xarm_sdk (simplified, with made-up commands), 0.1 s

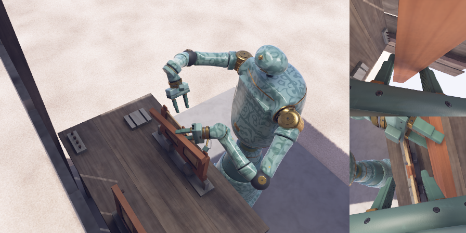R 492 -40 1259, -12 48 -87, 97 24 0, 50. L 544 63 1184, 88 -40 -25, 25 -7 97, 45. Base. Camera 936 914 2388, -26 -61 -75, -94 35 4
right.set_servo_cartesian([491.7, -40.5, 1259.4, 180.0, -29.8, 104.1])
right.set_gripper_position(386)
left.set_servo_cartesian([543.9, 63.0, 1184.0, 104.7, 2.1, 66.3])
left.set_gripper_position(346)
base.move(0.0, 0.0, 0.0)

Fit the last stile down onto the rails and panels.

right.set_servo_cartesian([491.4, -40.4, 1259.1, 179.9, -29.8, 104.1])
left.set_servo_cartesian([502.0, 29.8, 1195.7, 95.5, 1.3, 64.0])
left.set_gripper_position(267)
base.move(0.0, 0.1, 0.0)
